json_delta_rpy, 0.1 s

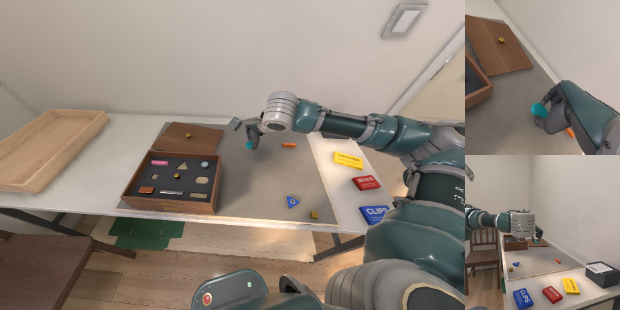R 501 -192 114, -1 -1 -100, 100 0 -1, 12, tips 15 28 124, 15 65 125, 6 45 63, -10 43 56, -22 42 51. Base. Head -14 49. Camera 129 -24 515, 63 -16 -76, -25 -97 0

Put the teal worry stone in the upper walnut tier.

{"arm": {"position": {"x": -4.3, "y": 22.4, "z": 0.2}, "rotation": {"roll": -0.1, "pitch": -0.1, "yaw": -2.3}, "grip": 0.00}}
